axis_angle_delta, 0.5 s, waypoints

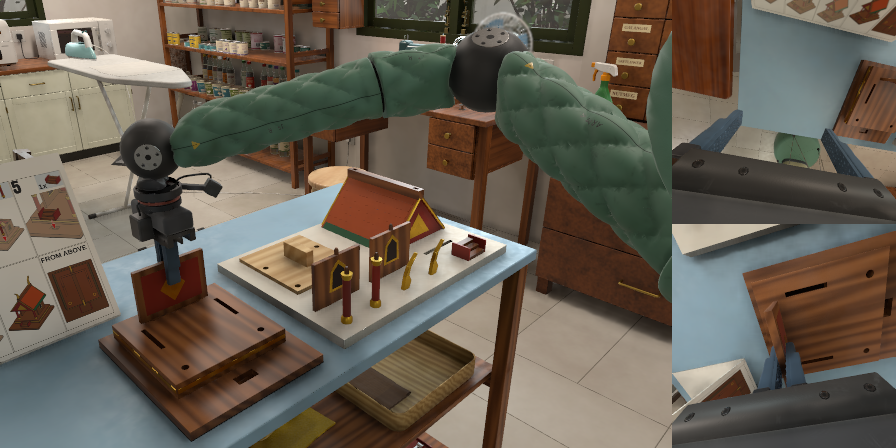R 864 -12 105, 0 0 -100, -100 -3 0, 7. L 756 326 277, 0 0 -100, 0 -100 0, 110. Camera 89 321 548, 68 -61 -41, -67 -74 -1

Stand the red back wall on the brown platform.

right position: -0.1 0.0 -1.1; rotation: 0.32 -0.91 -0.27 0.1; gripper: 0.0
left position: 0.0 0.0 0.0; rotation: 0.62 -0.78 0.00 0.1
